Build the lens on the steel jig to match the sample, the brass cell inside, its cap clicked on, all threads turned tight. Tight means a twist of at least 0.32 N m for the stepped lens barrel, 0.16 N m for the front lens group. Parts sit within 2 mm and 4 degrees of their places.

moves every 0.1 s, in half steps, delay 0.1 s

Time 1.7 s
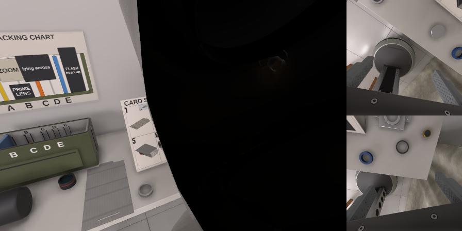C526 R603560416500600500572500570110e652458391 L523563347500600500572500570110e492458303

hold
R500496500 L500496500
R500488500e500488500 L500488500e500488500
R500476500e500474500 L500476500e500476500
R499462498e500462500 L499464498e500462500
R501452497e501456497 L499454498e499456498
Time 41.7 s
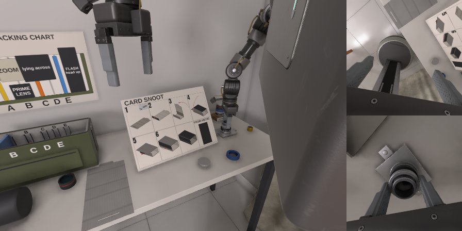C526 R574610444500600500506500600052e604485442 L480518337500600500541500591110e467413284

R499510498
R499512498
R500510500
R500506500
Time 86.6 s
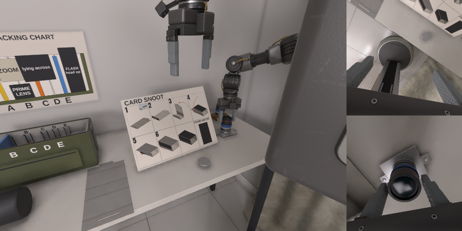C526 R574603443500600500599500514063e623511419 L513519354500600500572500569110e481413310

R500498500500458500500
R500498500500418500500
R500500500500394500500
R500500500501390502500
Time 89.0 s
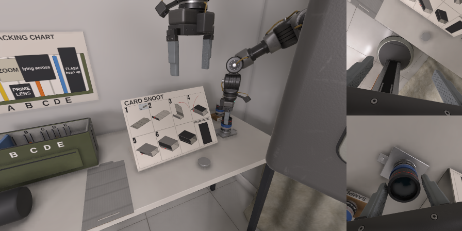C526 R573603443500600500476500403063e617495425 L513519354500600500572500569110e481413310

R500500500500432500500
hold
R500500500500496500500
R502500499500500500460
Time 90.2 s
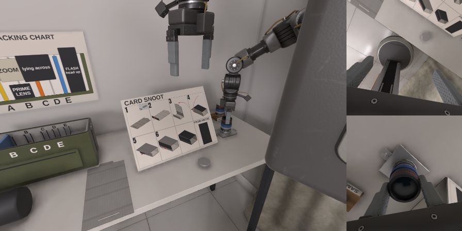C526 R574603444500600500461500408053e618496425 L513519354500600500572500569110e481413310

R499500498500612500500e507512497
R499500498500612500500
R499500498500610500500
R499500498500610500500
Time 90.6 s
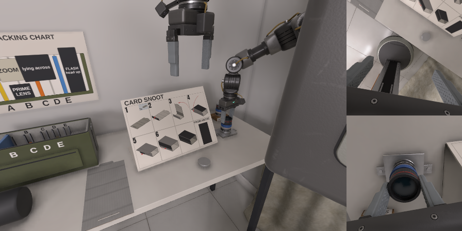C526 R574603443500600500407500462053e620499424 L513519354500600500572500569110e481414310

R499500498500610500500
R499500498500612500500
R499500498500612500500
R499500498500610500500e505508496
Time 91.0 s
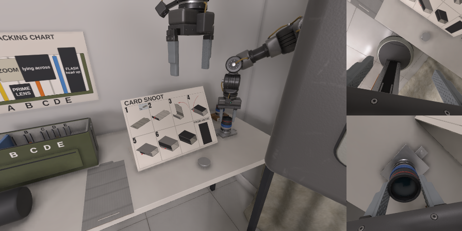C526 R574603443500600500408500538053e621502423 L513519354500600500572500569110e481414310

R499500498500610500500
R499500498500610500500
R499500498500610500500
R499500498500612500500
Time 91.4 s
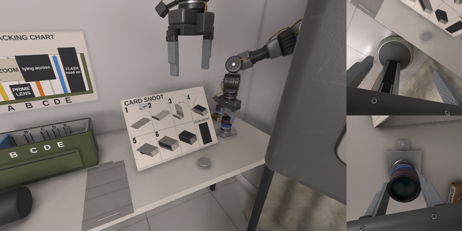C526 R574603443500600500460500592053e622504422 L513519354500600500572500569110e481413310

R499500498500612500500
R501500497500608500500
R501500497500608500500
R501500497500612500500e505508496
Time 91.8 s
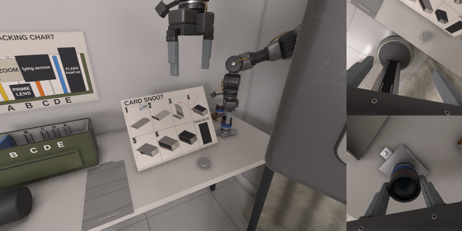C526 R574603444500600500535500594053e623508420 L513519354500600500572500569110e481413310

R501500497500610500500
R499500498500610500500
R499500498500612500500
R499500498500604500500
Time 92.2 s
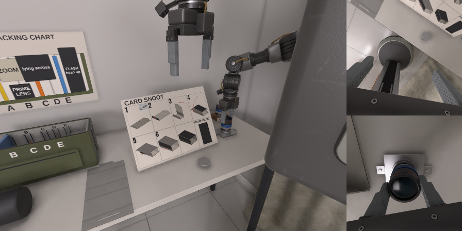C526 R574603444500600500590500543053e623510419 L513519354500600500572500569110e481413310

R499500498500568500500
R501500497500526500500
hold
hold
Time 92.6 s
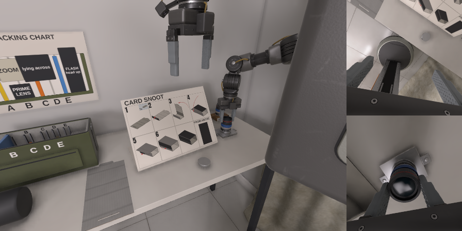C526 R574603444500600500599500513053e623511419 L513519354500600500572500569110e481413310

R499500498500500500510
hold
R499498498
hold
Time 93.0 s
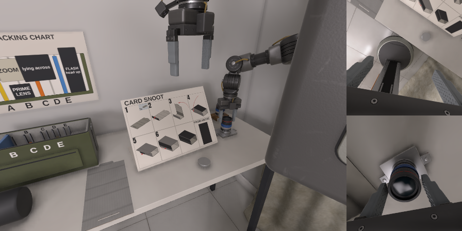C526 R574603443500600500599500513063e623512419 L513519354500600500572500569110e481413310

R500498500500492500500
R500500500500456500500
R500500500500418500500
R500500500500394500500
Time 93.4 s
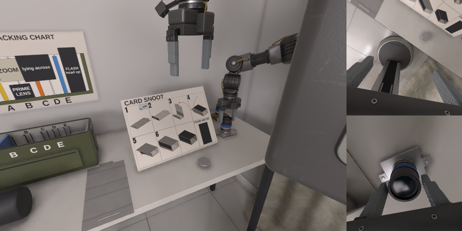C526 R574603443500600500592500540063e623511419 L513519354500600500572500569110e481413310

R500500500500388500500e497480508
R500498500500388500500
R500498500500388500500
R499500498500390500500
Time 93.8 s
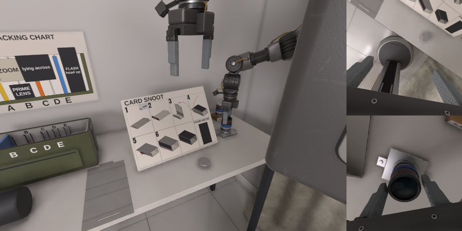C526 R573603443500600500537500593063e623507421 L513519354500600500572500569110e481413310

R500500500500392500500
R502500499500390500500
R500498500501390502500
R499498498501390502500
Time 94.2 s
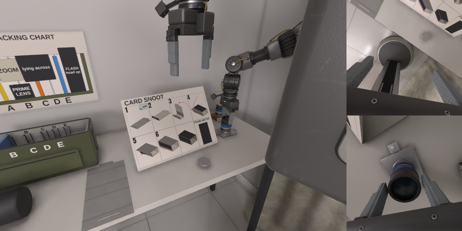C526 R574603443500600500462500592063e622505422 L513519354500600500572500569110e481413310

R500498500500390500500e495480507
R500500500502390499500
R500500500500390500500
R501500497500390500500
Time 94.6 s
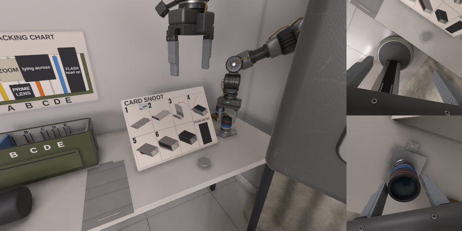C526 R574603443500600500408500540063e621502423 L513519354500600500572500569110e481413310

R500498500500390500500
R500500500500388500500
R500498500500390500500e490482507
R500498500501392502500
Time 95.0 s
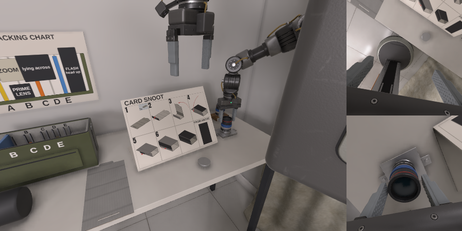C526 R574603443500600500407500464063e619499424 L513519354500600500572500569110e481413310

R499498498501392502500
R500500500500390500500
R500500500500388500500
R500500500500390500500
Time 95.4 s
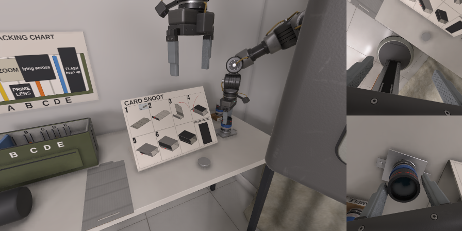C526 R574603443500600500458500409063e618496425 L513519354500600500572500569110e481413310

R499500498500396500500e489480505
R499498498500432500500
R500498500
R502500499500496500500
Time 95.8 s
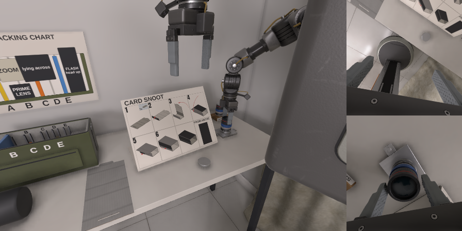C526 R573603443500600500506500400063e617493426 L513519354500600500572500569110e481413310

R500500500500500500460
R500500500500500500460
R500500500500502500460
R500500500500502500460
R501500497500500500490
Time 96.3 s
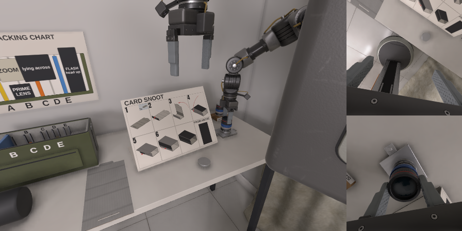C526 R574603444500600500506500400053e617493426 L513519354500600500572500569110e481413310

R499500498500500500490
R499500498500508500490
R499500498500544500500
R499500498500586500500
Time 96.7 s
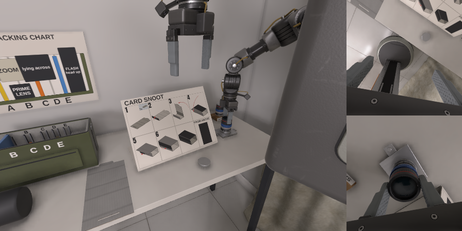C526 R574603444500600500495500400053e617494426 L513519354500600500572500569110e481413310

R499500498500610500500
R499500498500614500500
R499500498500614500500
R499500498500616500500
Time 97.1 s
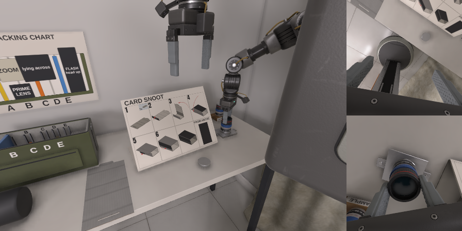C526 R574603444500600500426500433053e619498424 L513519354500600500572500569110e481413310

R499500498500614500500e509510496
R499500498500616500500
R499500498500614500500
R499500498500616500500
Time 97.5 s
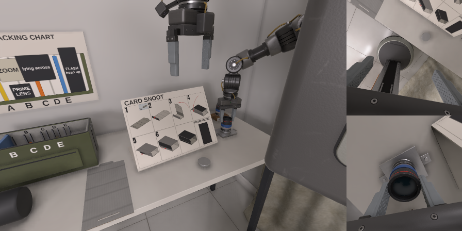C526 R574603444500600500400500506053e621500423 L513519354500600500572500569110e481414310

R499500498500616500500
R499500498500616500500
R499500498498614501500
R499500498498614501500e505510496
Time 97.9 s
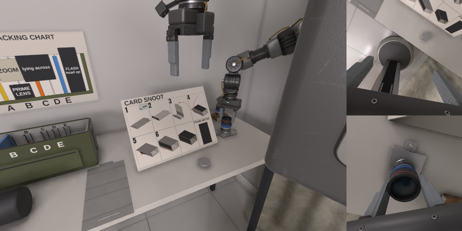C526 R574603444500600500436500576053e622504422 L513519354500600500572500569110e481413310

R499500498500616500500
R499500498500616500500
R499500498498616501500
R499500498498614501500
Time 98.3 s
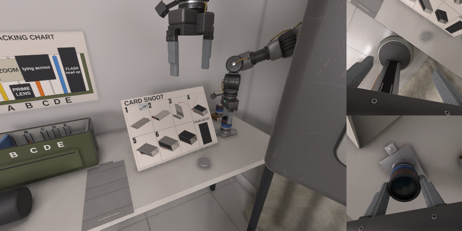C526 R574603444500600500511500599053e623506421 L513519354500600500572500569110e481414310

R499500498498614501500
R499500498498616501500
R499500498498614501500e502510495
R499500498498612501500
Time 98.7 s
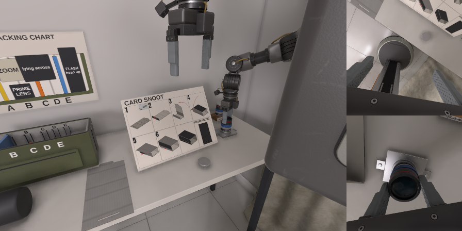C526 R574603444500600500579500561053e623510420 L513519354500600500572500569110e481413310

R499500498498594501500
R499500498498572501500
R499500498500540500500
R499500498501518502500
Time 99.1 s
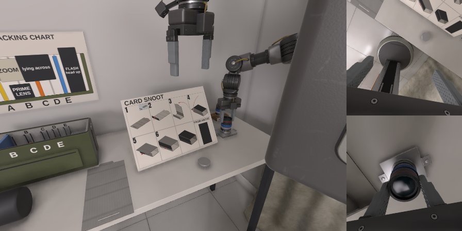C526 R574603443500600500599500516054e623511419 L513519354500600500572500569110e481413310

hold
hold
R500500500500502500520
hold
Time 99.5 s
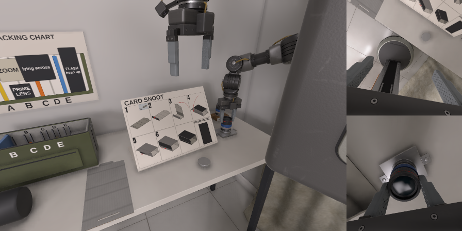C526 R574603443500600500599500515053e624511419 L513519354500600500572500569110e481413310

hold
hold
R500498500
hold
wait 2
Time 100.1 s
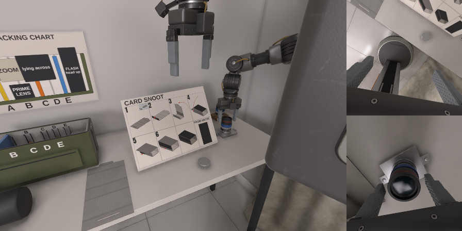C526 R574603443500600500599500514074e624511419 L513519354500600500572500569110e481413310

R499484498500496500500
R497466495500492500500
R491444476500480500500e511458514
R487438451500470500503e510442520
R479464424500466500500e503452516
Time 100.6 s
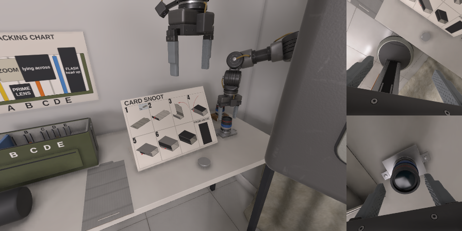C526 R572595440500600500597500523074e626504421 L513519354500600500572500569110e481413310

R473500402499468498500e487490506
R468524391497470499500e473518500
R462532394497470499500
R457534401498472501500
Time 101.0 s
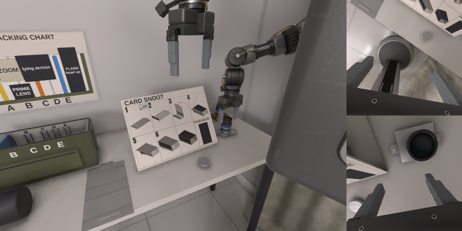C526 R567595421500600500590500544077e621505422 L513519354500600500572500569110e481413310

R449534404500472500500e437534495
R440534409500472500500e420528496
R431534413500472500500e409532491
R425534423500474500500e407538483
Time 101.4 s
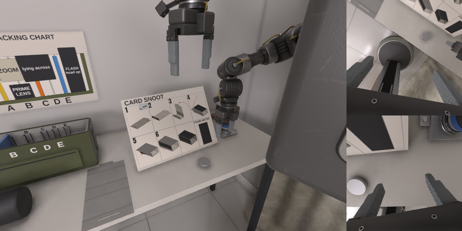C526 R556602402500600500579500561077e606512420 L513519354500600500572500569110e481413310

R421534427500474500500
R420532430500474500500
R426530434500474500500
R443522450500480500500
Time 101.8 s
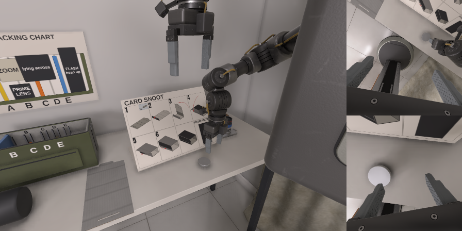C526 R540609388500600500567500574077e587520414 L513519354500600500572500569110e481413310

R460514468500488500500
R481506485
hold
R500500500
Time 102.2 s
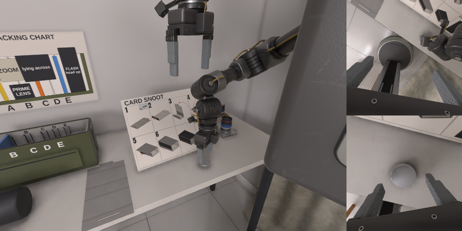C526 R533612382501600500561500579077e581522411 L513519354500600500572500569110e481413310

hold
hold
R500512500
R500526500500500500491
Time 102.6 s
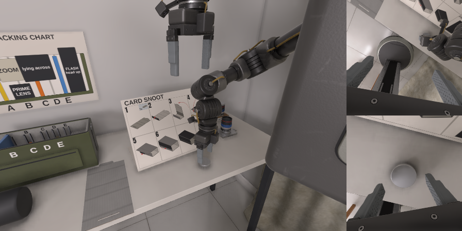C526 R533612382500600500561500579077e581523411 L513519354500600500572500569110e481413310

R500536500
R500534500
R500524500
R500514500
